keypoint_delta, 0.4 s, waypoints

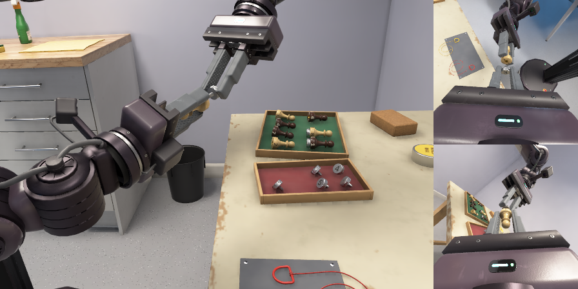R -38 157 463, 61 -16 78, 32 -85 -42, 26. L -8 144 501, -46 64 -61, -79 0 61, 19. Camera 350, -2 43 90, 100 5 0

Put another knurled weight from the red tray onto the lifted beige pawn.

R500500501508478488491522510 L495504492512495488482496510
